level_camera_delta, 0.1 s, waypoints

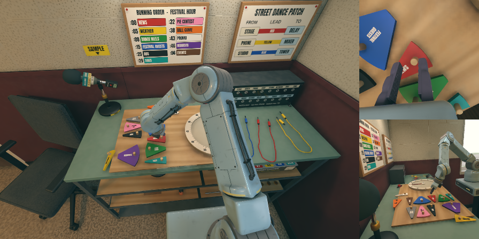R -92 636 528, 18 91 38, 91 0 -42, 29. Camera 702, 0 71 71, 100 0 0

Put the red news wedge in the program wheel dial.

R498523501501499500500
